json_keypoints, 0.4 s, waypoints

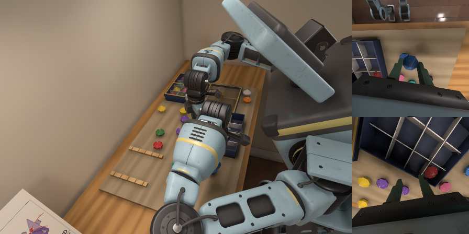R 456 -23 79, 0 0 -100, -69 73 0, 42. L 333 160 99, -1 0 -100, 25 97 0, 38. Base. Camera 231 609 693, 34 -68 -65, -92 -38 -9
{"right": {"points": [455.3, -23.7, 199.3, 477.2, -46.0, 79.4, 434.5, -0.9, 79.2]}, "left": {"points": [333.7, 160.7, 219.4, 339.6, 188.4, 99.3, 325.4, 132.3, 99.6]}, "base": [0.0, 0.0, 0.000]}

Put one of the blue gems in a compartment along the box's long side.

{"right": {"points": [545.2, -125.8, 191.8, 563.8, -149.9, 71.7, 526.4, -100.4, 71.9]}, "left": {"points": [317.9, 10.0, 209.9, 317.9, 37.8, 89.9, 315.6, -18.2, 90.0]}, "base": [-0.1, 0.0, 0.000]}
